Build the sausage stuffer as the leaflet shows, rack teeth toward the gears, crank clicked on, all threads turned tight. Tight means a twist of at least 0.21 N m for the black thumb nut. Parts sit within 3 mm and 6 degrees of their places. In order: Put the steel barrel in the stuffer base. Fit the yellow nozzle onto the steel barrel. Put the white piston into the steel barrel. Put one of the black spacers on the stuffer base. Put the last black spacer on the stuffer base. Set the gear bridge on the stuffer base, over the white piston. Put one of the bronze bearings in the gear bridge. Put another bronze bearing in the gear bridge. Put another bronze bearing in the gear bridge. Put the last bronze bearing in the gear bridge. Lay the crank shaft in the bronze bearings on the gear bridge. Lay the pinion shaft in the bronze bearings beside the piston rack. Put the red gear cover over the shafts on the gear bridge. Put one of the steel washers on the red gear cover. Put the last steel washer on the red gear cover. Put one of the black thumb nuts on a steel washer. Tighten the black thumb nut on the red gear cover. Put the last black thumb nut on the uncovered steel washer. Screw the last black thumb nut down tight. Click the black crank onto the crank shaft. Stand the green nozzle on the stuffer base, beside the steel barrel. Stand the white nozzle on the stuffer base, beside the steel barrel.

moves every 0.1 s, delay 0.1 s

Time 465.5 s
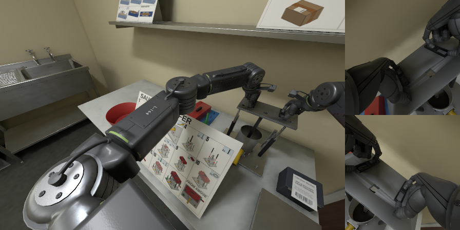C541 R620589351484598509558502582021t515517592i514563593m506538552r492536547l482535543e594553254 L596589370512598485429498430020t514482591i514436592m505462553r492464547l482465543e504550330 E541540

L498497498i505527487e506495496
Le506490495
L498497498e507485494
L498497498500500500500e507484492
L497497498e507484492
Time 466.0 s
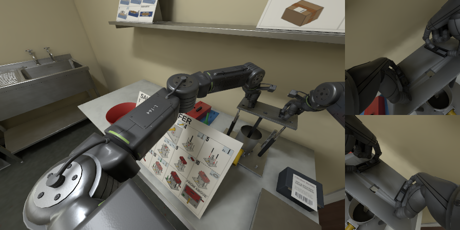C541 R620589351484598509558502582021t515517592i514563593m506538552r492536547l482535543e594553254 L597589369512598484429498430020t513482591i513436592m505462553r492464547l482465543e504547330 E541540

Le509484491
hold
hold
hold
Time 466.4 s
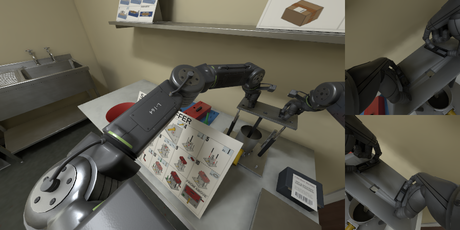C541 R619589351484598509558502582021t514517592i513563593m506538552r492536547l482535543e593553254 L597589370512598484429498430020t513482591i513436592m505462553r492464547l482465543e505541328 E541540

hold
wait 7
Rt500526485i506471483 L497499498
R498499498 L496500499
R497501499 L495501500
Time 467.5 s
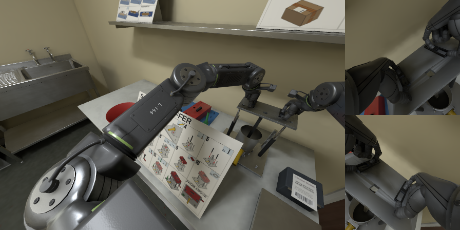C541 R619589351484598509558502582021t514517592i514563593m506538552r492536547l482535543e593553254 L596589370512598484429497430020t514482591i513436592m505462553r492464547l482465543e505541327 E541540

R495502499 L494502500
R495503499 L494503500
R496503498 L494504500
R497504498 L496504499
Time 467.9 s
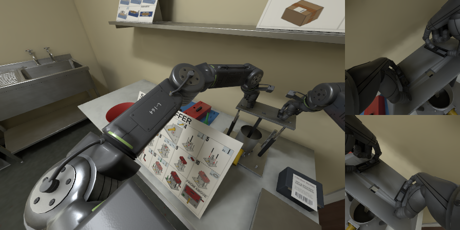C541 R619590351484598509558502582021t515517592i514563593m506538552r492536547l482535543e593554255 L596590370512598484429498430020t514482591i513436592m505462553r492464547l482465543e505541328 E541540

R498504497 L497504498
R499504497 L497504498
R499504497 L497504498
R499505497 L497505498
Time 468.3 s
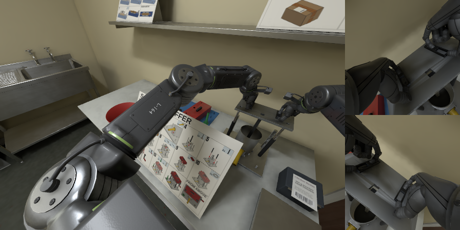C541 R618592351484598509558502582021t514517592i514563593m506538552r492536547l482535543e593555255 L595592370512598484429497430020t514482591i513436592m505462553r492464547l482465543e504542329 E541540

R499505497 L498505498
R499505497 L498505498
R499505497 L498505498
R498498497 L498497498
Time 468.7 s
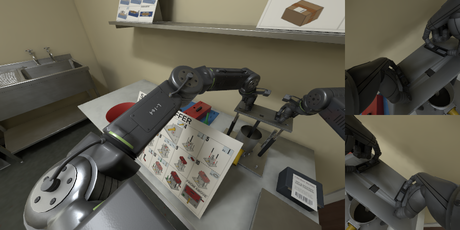C541 R618594351484598509558502582021t515517592i514563593m506538552r492536547l482535543e593556255 L595594370512598484429498430020t514482591i513436592m505462553r492464547l482465543e504543329 E541540

R499495498
hold
hold
hold
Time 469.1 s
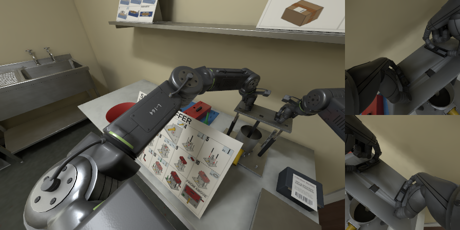C541 R618594351484598509558502582021t514517592i514563593m506538552r492536547l482535543e593556255 L595594370512598484429498430020t514482591i513436592m505462553r492464547l482465543e504543329 E541540

hold
L498499499
R499498498
L497499499
R498498498
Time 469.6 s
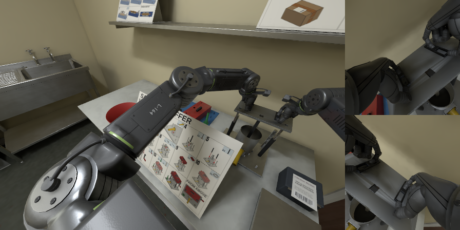C541 R618594352484598509558502582021t514517592i514563593m506538552r492536547l482535543e593556255 L595594371512598484429498430020t514482591i513436592m505462553r492464547l482465543e505543329 E541540

hold
R498498497 L496498498
L497498497
R499498496 Lt501474484i505528486
L498498497
